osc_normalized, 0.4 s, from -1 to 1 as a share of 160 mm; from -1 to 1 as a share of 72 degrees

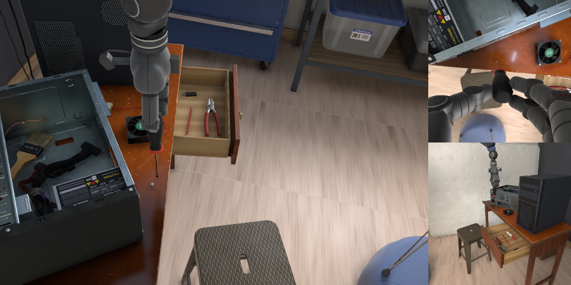R 788 -640 919, -2 -3 -100, -54 -84 3, 23, tips 0 -21 174, 15 24 177, -15 25 177. Camera 1034 -144 1470, -42 -51 -75, -82 56 8

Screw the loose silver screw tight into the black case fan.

[0.007, 0.040, -0.015, 0.002, 0.006, 0.015, 0.89, 0.000, 0.000, 0.000, 0.000, 0.000, 0.000, 0.000, 0.000, 0.000]
